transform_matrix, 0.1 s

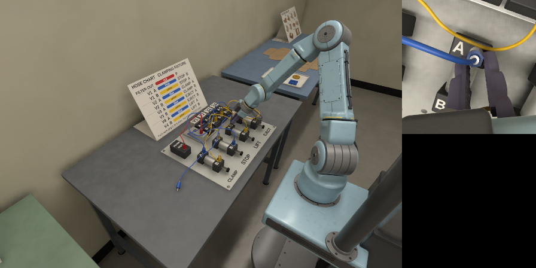R 504 -124 87, 47 26 -85, 51 -86 2, 14. Base. Camera 111 682 747, 46 -61 -64, -81 -59 -1
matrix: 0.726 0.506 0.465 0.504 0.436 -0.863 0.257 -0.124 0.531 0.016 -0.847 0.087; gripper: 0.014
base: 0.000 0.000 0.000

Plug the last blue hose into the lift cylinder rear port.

matrix: 0.726 0.506 0.465 0.504 0.436 -0.862 0.257 -0.124 0.532 0.016 -0.847 0.081; gripper: 0.001
